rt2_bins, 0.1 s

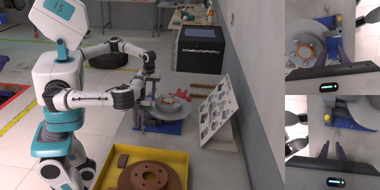R 426 -83 88, 0 0 -100, 94 -34 0, 28. L 512 118 145, 0 0 -100, -95 32 0, 43. Base. Camera 281 -1277 909, 12 88 -47, 99 -14 0

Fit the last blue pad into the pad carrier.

0 128 128 128 128 128 128 200 129 128 122 123 130 128 188 128 128 128
